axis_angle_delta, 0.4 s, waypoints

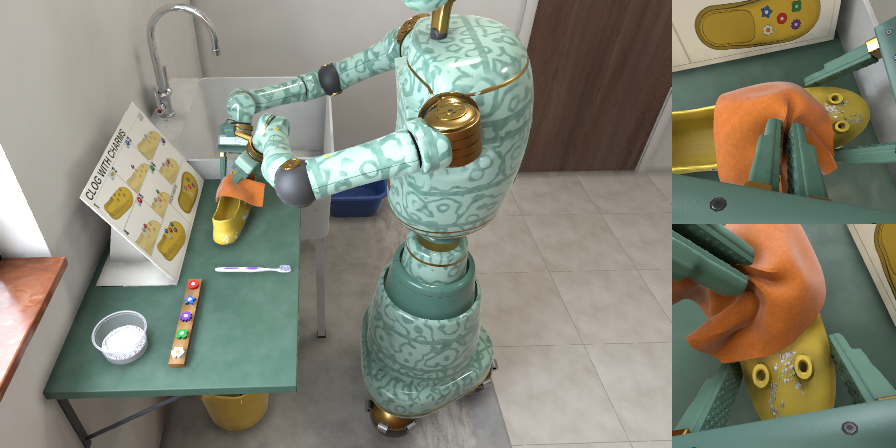R 562 -94 59, 5 60 -80, 100 -8 0, 74. L 549 -35 110, 52 -26 -82, -44 -90 1, 8. Base. Camera 303 1149 939, -1 -77 -64, -100 1 0

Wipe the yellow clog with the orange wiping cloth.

right position: 0.0 0.0 -0.2; rotation: -0.16 0.94 0.31 0.3; gripper: 7.0
left position: 0.6 -1.2 -0.3; rotation: 0.52 0.31 0.79 0.1; gripper: 0.8
base: 0.0 0.0 0.0
